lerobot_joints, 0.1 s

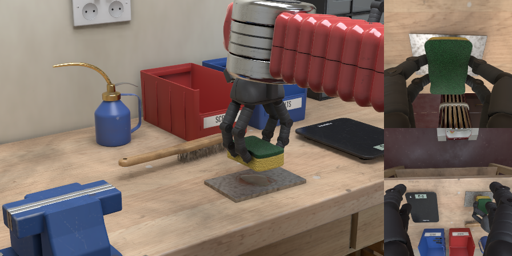R joints 120 32 -93 97 114 -98 -24, 473 -121 282, 0 0 -100, 0 100 0, 126, tips 18 -74 147, 18 74 147, -18 74 147, -18 -74 147. L joints 95 6 -97 49 -84 86 -49, 650 49 69, 0 0 -100, -3 -100 0, 52, tips 18 34 147, 18 -34 147, -18 -34 147, -18 34 147. Torso joints 432. Camera -183 748 459, 79 -53 -31, -56 -83 -1
{"right_j1.pos": 120.3, "right_j2.pos": 32.1, "right_j3.pos": -93.2, "right_j4.pos": 97.4, "right_j5.pos": 114.2, "right_j6.pos": -98.0, "right_j7.pos": -23.5, "right_grip.pos": 100, "right_thumb_x.pos": 18.4, "right_thumb_y.pos": -73.8, "right_thumb_z.pos": 146.7, "right_index_x.pos": 18.4, "right_index_y.pos": 73.6, "right_index_z.pos": 146.7, "right_middle_x.pos": -18.4, "right_middle_y.pos": 73.6, "right_middle_z.pos": 146.7, "right_ring_x.pos": -18.4, "right_ring_y.pos": -73.6, "right_ring_z.pos": 146.7, "left_j1.pos": 94.9, "left_j2.pos": 5.8, "left_j3.pos": -96.7, "left_j4.pos": 48.8, "left_j5.pos": -84.4, "left_j6.pos": 86.2, "left_j7.pos": -49.1, "left_grip.pos": 42, "left_thumb_x.pos": 18.4, "left_thumb_y.pos": 34.2, "left_thumb_z.pos": 146.6, "left_index_x.pos": 18.4, "left_index_y.pos": -34.2, "left_index_z.pos": 147.1, "left_middle_x.pos": -18.4, "left_middle_y.pos": -33.8, "left_middle_z.pos": 146.9, "left_ring_x.pos": -18.4, "left_ring_y.pos": 34.0, "left_ring_z.pos": 147.1, "t1.pos": 432.5}

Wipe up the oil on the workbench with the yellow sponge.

{"right_j1.pos": 120.3, "right_j2.pos": 32.0, "right_j3.pos": -93.2, "right_j4.pos": 97.4, "right_j5.pos": 114.2, "right_j6.pos": -98.0, "right_j7.pos": -23.5, "right_grip.pos": 100, "right_thumb_x.pos": 18.4, "right_thumb_y.pos": -73.8, "right_thumb_z.pos": 146.7, "right_index_x.pos": 18.4, "right_index_y.pos": 73.6, "right_index_z.pos": 146.7, "right_middle_x.pos": -18.4, "right_middle_y.pos": 73.6, "right_middle_z.pos": 146.7, "right_ring_x.pos": -18.4, "right_ring_y.pos": -73.6, "right_ring_z.pos": 146.7, "left_j1.pos": 94.9, "left_j2.pos": 6.0, "left_j3.pos": -96.8, "left_j4.pos": 49.4, "left_j5.pos": -84.7, "left_j6.pos": 85.8, "left_j7.pos": -48.2, "left_grip.pos": 30, "left_thumb_x.pos": 18.4, "left_thumb_y.pos": 31.5, "left_thumb_z.pos": 146.1, "left_index_x.pos": 18.4, "left_index_y.pos": -29.8, "left_index_z.pos": 146.7, "left_middle_x.pos": -18.4, "left_middle_y.pos": -29.5, "left_middle_z.pos": 145.8, "left_ring_x.pos": -18.4, "left_ring_y.pos": 29.6, "left_ring_z.pos": 146.1, "t1.pos": 432.5}
